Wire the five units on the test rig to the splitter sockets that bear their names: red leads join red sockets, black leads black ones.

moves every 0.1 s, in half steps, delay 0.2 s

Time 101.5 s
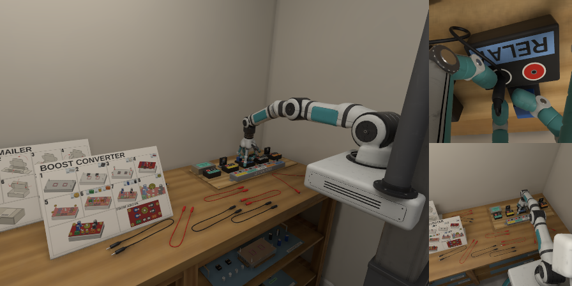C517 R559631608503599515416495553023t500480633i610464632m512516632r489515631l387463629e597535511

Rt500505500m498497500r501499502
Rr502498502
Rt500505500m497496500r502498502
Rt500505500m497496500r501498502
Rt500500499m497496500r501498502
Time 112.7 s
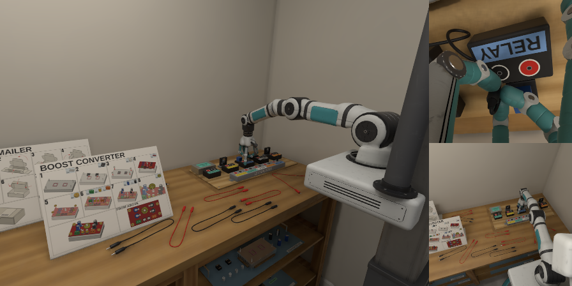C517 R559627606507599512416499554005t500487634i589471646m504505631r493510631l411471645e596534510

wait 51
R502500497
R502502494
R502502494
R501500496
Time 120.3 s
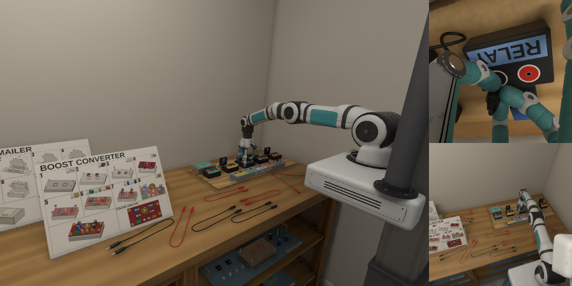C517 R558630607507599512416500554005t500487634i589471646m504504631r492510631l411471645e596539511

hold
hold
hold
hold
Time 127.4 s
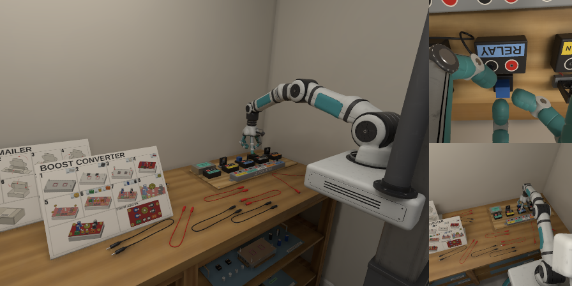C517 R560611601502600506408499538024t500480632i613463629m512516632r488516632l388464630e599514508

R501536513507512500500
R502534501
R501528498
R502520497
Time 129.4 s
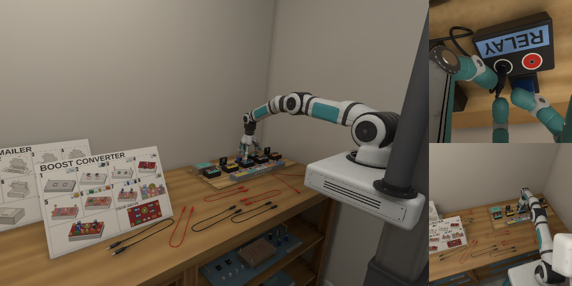C517 R560625607503599514416495554021t500481633i613463629m511515633r489515633l390464632e597528511

R506498499t500505500m497496500r503496500
R504498498t500505500m497496500r503496500
Rt500505500m497496500r503496500
Rt500505500m497496500r503495500
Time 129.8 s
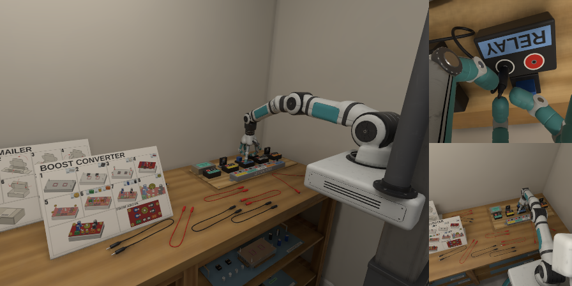C517 R560625608503599514416495554016t500484633i613463629m510513633r491513633l391465633e598528511

Rt500505500m497496500r503495500
Rt500505499m496495499r504495499
Rt500500499m496495500r505495500
Rr506494500
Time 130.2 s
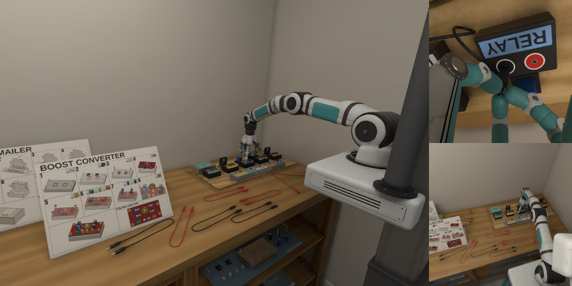C517 R560625608503599514416495554006t500490633i613463629m507509633r493509634l391465633e598528511

Rt500504497m497497497r504497496l496499496
Rt500511493i497501503m494494492r507494491l499499499
Rt500515489i494502505m491491488r509491487l502500501
Rt500515489i493502506m491489488l504501503
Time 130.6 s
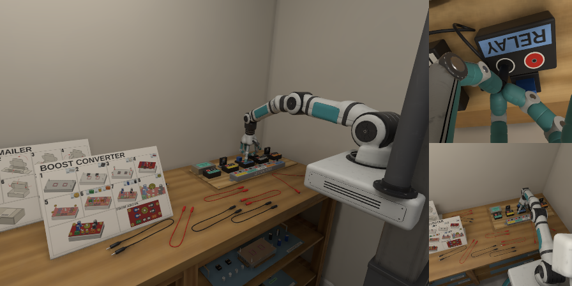C517 R560625608503599514416495554003t500489633i613463629m506507634r493506635l392465633e598528511

R499502497i494502505r510490488l505502504
R497504498i494502505l503501503
R498510499i494502505
R501516498i494502504l501500500
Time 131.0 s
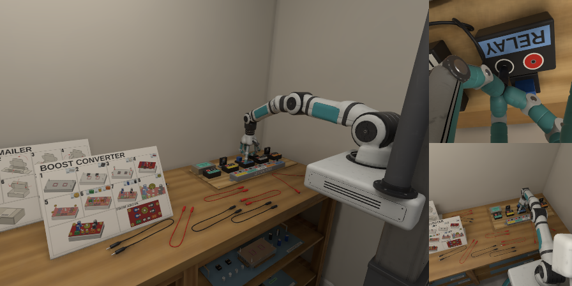C517 R560625607503599514416495554002t500492632i606466635m505509634r493506634l399467639e598528511

R504524498i496501503l502501501
R504530498l504501502
R503536495i497501502l505502503
R502534497i499500500l505502503
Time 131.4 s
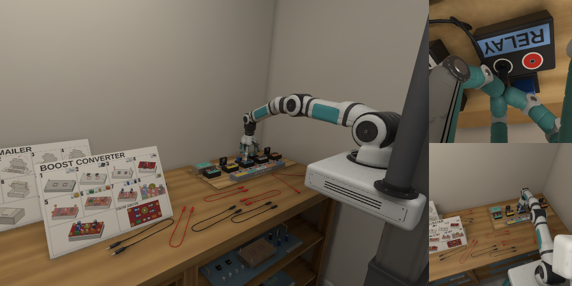C517 R560626608503599515416495554002t500492632i600468640m505509634r493506633l401468640e597530511

R502536497l505502503
Rt500513491i499500500
Ri496501502l503501501
Ri495502503
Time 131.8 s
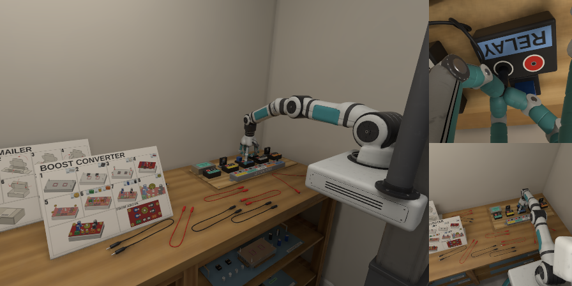C517 R560627608503599515416494554003t500492631i598468641m505510632r493506632l407470644e597532511

R503532495i495502503l502501501
R502518497
R501504496r509491490l502501501
R499500497t500507494i504499498m496491493r506495493l495498497
R498498499t500496499i512496492m502500497r500504497l487496492
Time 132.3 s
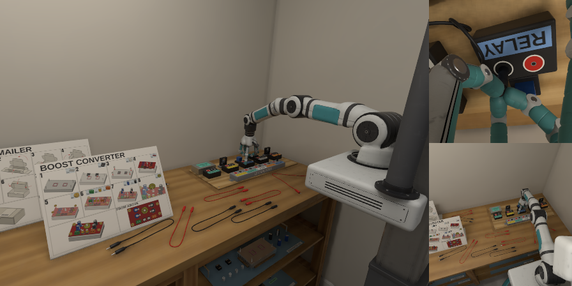C517 R560627608503599515416494554003t500492631i593470644m505509633r493506633l409471645e597532511

R498494499t500489501i519494487m506506499r496510499l482494489
R498488499t500497502i516495487m502500500r500503500l485495489
R501480498t500497503i511497491m502503502r499504502l488496490
R502476497t500497501m502503501r498503501l495498496
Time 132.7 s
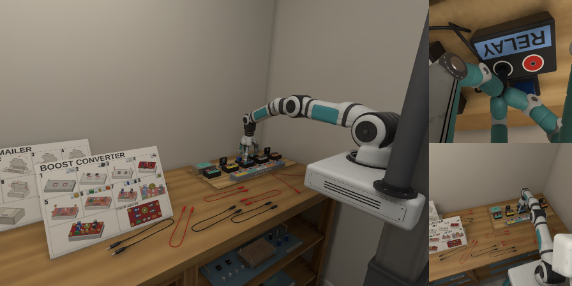C517 R559627608503599514416495554008t500488631i602467638m507509631r492509631l399467639e597532511

R502468497t500492500i502499498m505507500r495506500l495498495
R502456497t500490499m506509500r494508500
R501450498t500489499m507509500r493509500
R501452498t500489501m507510501r493510501
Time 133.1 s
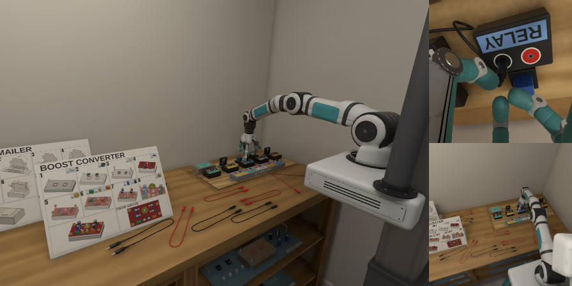C517 R559622608503599514416495554019t500482633i613464629m510514632r490514632l390464632e597528510

R502464497t500491501
R502474497r497505501
R502488497t500498501m502502501
hold
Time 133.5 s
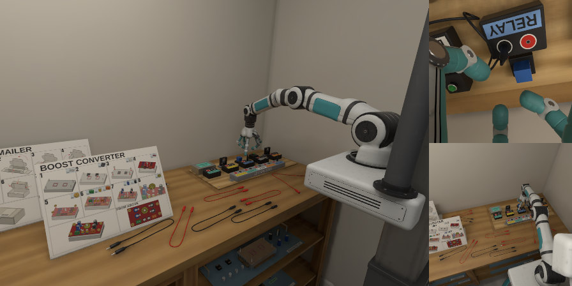C517 R559612608503599514416495554045t500469633i612463629m518525633r482524633l388463629e598521510

hold
R510500485500496500500t500502499m499499499r501499499
R520504470500490500500t500506499m497496499r503496499
R535508449498484499500t500509499m495493499r505493499
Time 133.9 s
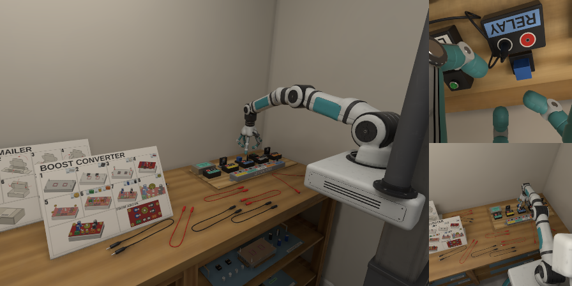C517 R559611608503599514416495554050t500467634i612463629m519526634r481527633l387463629e598521509

R544512431497480498500t500510499m494491499r506491499
R553516418495476497500m495494500r506492500
R559522410493474496500t500506500m497496500r503496500
R562526405492472497500t500501500m499500500r500500499
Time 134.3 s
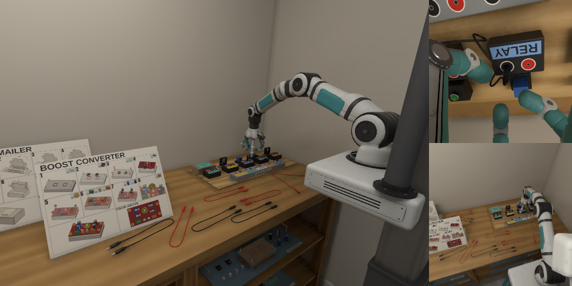C517 R565613598503599514410496544035t500475633i612463629m515521633r485521633l387463629e601505506

R562524402494472498500t500505498i498501502m498497498r501498498l502501502
R562524402494472498500t500501500i501500500m499498500r501498500l499500500
R562524402492470497500t500503498i499500501m498497498r502497499l501500501
R562526402492470497500t500499501i501500499m500500501r499501501l499500499
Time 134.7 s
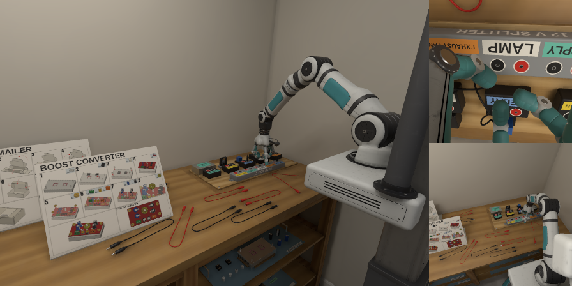C517 R578618579502599510403500525025t500480632i612463629m512517633r488517632l388463629e606490499

R562526402494472498500r500500501
R563524403494472498500m500500501
R563524403494470498500
R562524402494470498500
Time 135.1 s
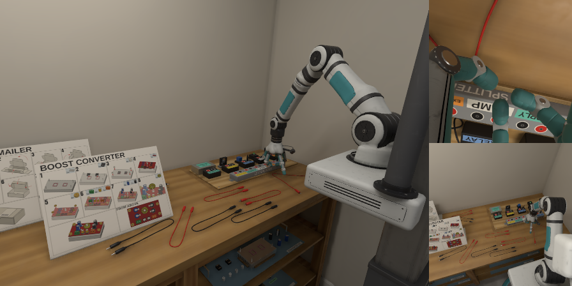C517 R591624558502600507400502504022t500482632i612464629m511516632r489516632l388464629e611481494

R561524403494472498500
R559524410496474499500
R556526414496474499500
R543522433496480499500
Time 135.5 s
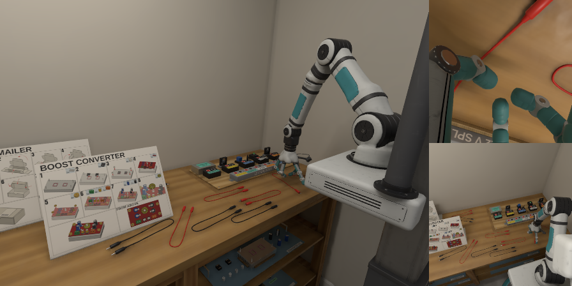C517 R605630537502600503402502481022t500481633i613464629m511515633r489515633l387464629e616476491

R526518458496488499500
R513510480498494499500
hold
R502498497
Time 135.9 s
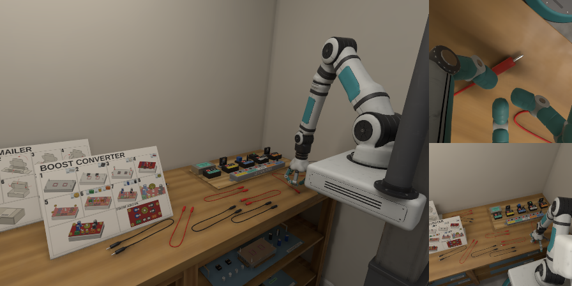C517 R614635523501600501406502467022t500481633i613464629m511515633r489515633l387464629e620475491

hold
R501500498
R501512498500502500500
R501528498500504500500
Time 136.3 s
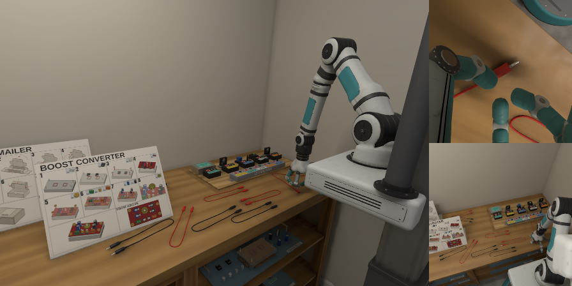C517 R614635522502600501406502466022t500481633i613464629m511515633r489515633l387464629e620475491

R501536498500504500500
R502536501
R501526498500502500500
R501514498
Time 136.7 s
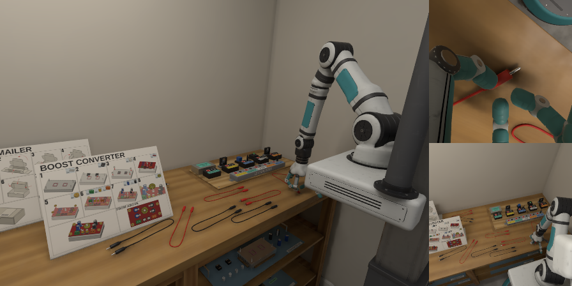C517 R614640522502600500405502468022t500481633i613464629m511515633r489515633l387464629e619480495

R501506498
hold
hold
Rt500501500
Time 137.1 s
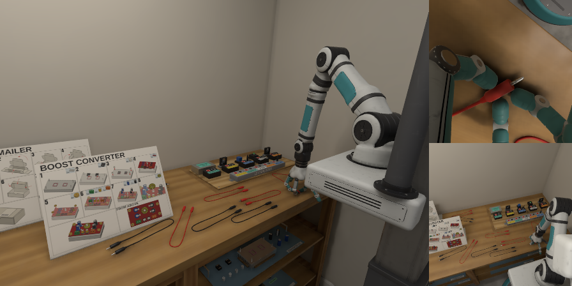C517 R614644522502600500405502469022t500481633i613464629m511515632r489515632l387464629e619483497

Rt500504500m498497500r502497500
Rt500505500m497496500r503496500
Rt500505500
Rt500505500m497497500r503497500
Rt500500501m497497500r503497500
Rt500501499i499500501m500499500r500499500l501500501
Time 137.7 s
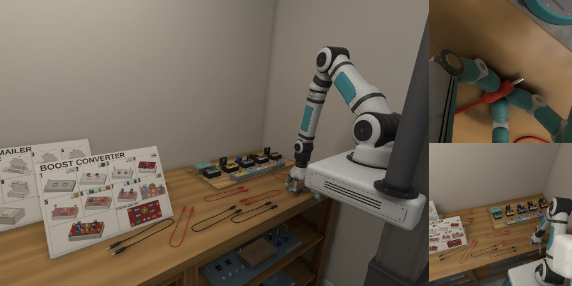C517 R614644522502600500405502469013t500486633i613464629m509512632r491512632l387464629e619483497

Rt500501498i497501503m500499499r500499499l503501503
Ri496501504l505501504
Ri495502505l506502505
Ri494502505l506502505
hold
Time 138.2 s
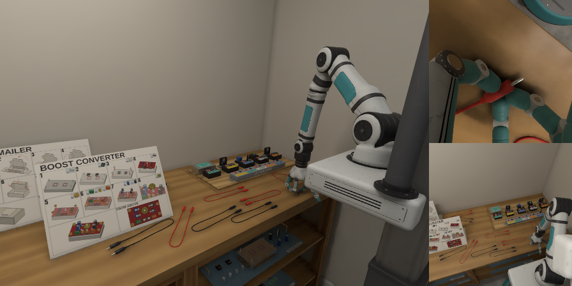C517 R614644522502600500405502469011t500486632i611464631m508511632r492511632l389464631e619483497

Rl504501504
Ri496501502l505502504
R501496498
R501492498i497501502l502500501
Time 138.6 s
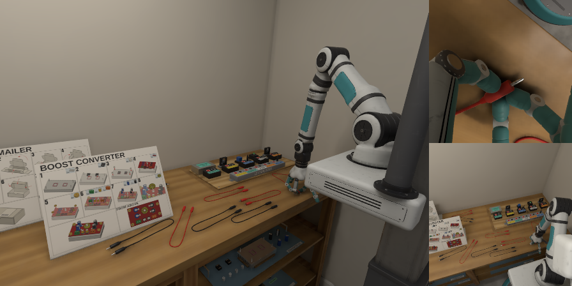C517 R614644522502600501405502469012t500486632i605466636m508511632r492511632l393465634e619483497

R500478500l503501502
R499458504500498500500l503501502
R498442525502492501500
R497436551503484499500
